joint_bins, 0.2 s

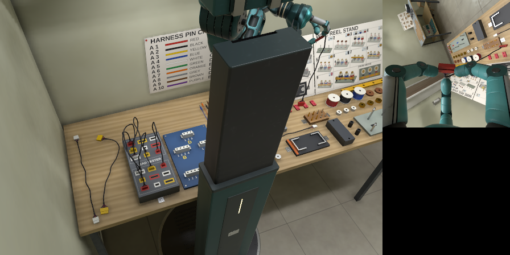R joints 51 22 119 -90 -92 -112, 158 -444 1255, -40 -71 -58, 75 11 -65, 21, tips 0 -25 137, 22 13 137, -5 3 127. Torso joints 830. Base. Camera -630 386 1924, 61 -26 -75, -38 -93 2

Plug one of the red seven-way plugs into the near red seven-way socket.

128 128 128 128 128 128 9 128 128 128 128 128 128 128 128 128 128 128 128 128
